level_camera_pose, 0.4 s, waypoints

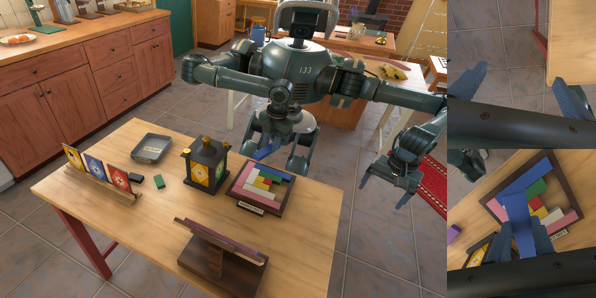R 185 543 669, 0 100 -1, 65 -1 -76, 28. L 497 571 480, 0 100 0, -72 0 70, 96. Base. Camera 1510, 2 64 76, 100 -3 0
R546636417500600499565499424028 L624643370500600500428500570096 B500500500

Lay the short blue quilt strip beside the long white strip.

R558654404500600499583499444000
